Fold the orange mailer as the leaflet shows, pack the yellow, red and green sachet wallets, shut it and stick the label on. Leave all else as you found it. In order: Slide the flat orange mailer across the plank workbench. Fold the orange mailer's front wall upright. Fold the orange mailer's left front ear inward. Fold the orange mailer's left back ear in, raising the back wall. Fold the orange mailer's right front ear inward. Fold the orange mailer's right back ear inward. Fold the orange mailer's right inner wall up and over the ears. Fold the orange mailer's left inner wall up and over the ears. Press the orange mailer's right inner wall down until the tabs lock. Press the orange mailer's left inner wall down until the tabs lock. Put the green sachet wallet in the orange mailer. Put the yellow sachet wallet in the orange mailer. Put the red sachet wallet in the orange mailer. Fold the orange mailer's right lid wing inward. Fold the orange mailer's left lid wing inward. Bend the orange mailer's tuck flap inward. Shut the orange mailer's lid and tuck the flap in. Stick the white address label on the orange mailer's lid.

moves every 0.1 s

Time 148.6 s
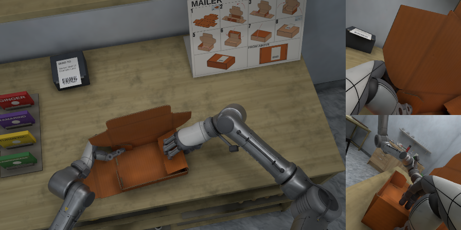C565 R499812356469595491409467474045t514520634i525582635m507581635r489582632e591769304 L450816365585546525524506403002t516466633i524448635m508449636r489449630e390800243

R496508499505500485500m500498500 Lt503471488
R496508498505500485500 Lt503471488
R496510498504500485500 Lt503471488
R496511499504500486500 Lt503471488
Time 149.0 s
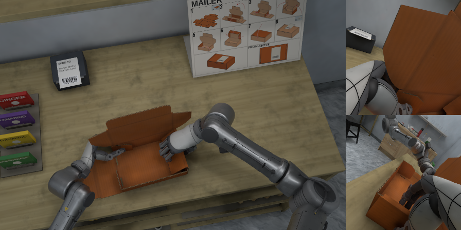C565 R499815356490599497404490472044t514520634i525581635m507581635r489582632e589766308 L450816365585546525524506403002t516466633i524448635m508449636r489449630e390800243

R496509499504500489500m499499500 Lt503471489
Lt503471489
Ri501499500 Lt503471489
Lt503471488
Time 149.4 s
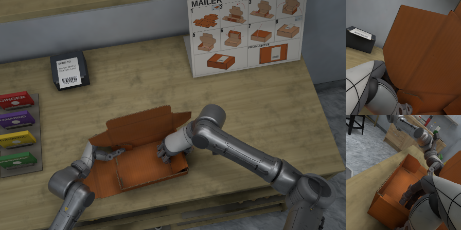C565 R498818356500600501404500472044t514520634i525581635m506580635r489582632e587766309 L450816365585546525524506403002t516466633i524448635m508449636r489449630e390800243

Lt503471488
R501501500t501503500i499500500m501500500r500496500 Lt503471488
R502501500t501505500r500494500 Lt503471489
R503502501r500494500 Lt503471489
R503502501500500499500t501504500r500494500 Lt503471489
